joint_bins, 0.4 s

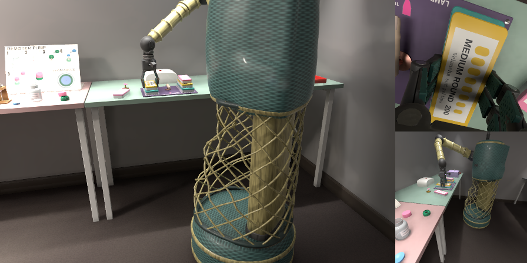R joints 113 26 49 112 -79 -55 -63, 657 -50 848, 0 1 -100, 67 74 0, 66. Torso joints 631. Base. Camera -579 1273 1233, 53 -77 -36, -83 -56 -1

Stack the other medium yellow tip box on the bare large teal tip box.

128 128 128 128 129 128 127 200 128 128 128 128
